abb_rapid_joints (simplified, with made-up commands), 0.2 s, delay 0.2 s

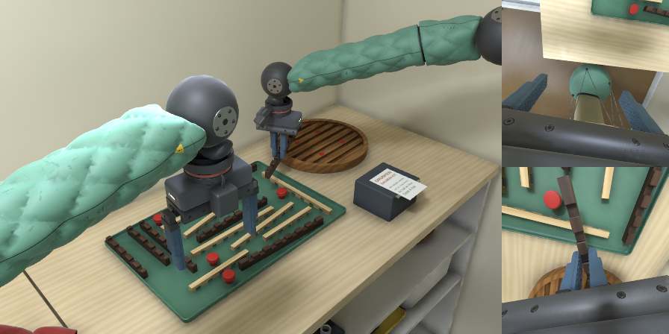R joints 111 35 -125 82 -69 71 -85, 914 -262 87, -1 1 -100, 84 54 0, 11. L joints 113 55 -86 134 -65 97 -99, 507 181 297, 0 0 -100, 0 -100 0, 110. Torso joints 610. Camera 32 442 769, 69 -48 -54, -59 -81 -4
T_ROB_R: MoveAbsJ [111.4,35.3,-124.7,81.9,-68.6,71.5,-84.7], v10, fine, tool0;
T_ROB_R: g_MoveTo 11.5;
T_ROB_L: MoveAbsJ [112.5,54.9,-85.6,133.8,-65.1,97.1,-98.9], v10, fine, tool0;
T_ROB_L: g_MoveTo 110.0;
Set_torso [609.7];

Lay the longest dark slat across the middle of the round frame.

T_ROB_R: MoveAbsJ [108.9,40.0,-123.2,73.6,-69.8,74.2,-78.2], v400, fine, tool0;
T_ROB_R: g_MoveTo 0.4;
